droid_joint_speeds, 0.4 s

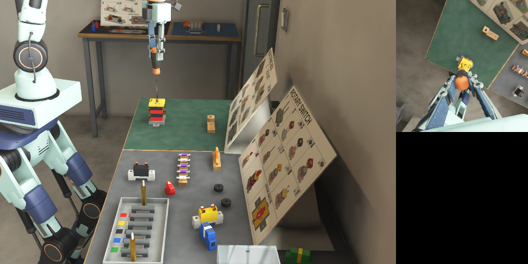R joints -36 10 -2 101 0 71 -26, 384 241 265, -2 -2 -100, 86 -50 -1, 31. Torso joints 367. Base. Camera 956 -1118 681, -25 86 -45, 96 30 2

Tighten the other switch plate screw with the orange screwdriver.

[-0.30, -0.02, -0.38, 0.03, 0.13, -0.03, 2.08, 0.84, 0.000, 0.000, 0.000, 0.000]
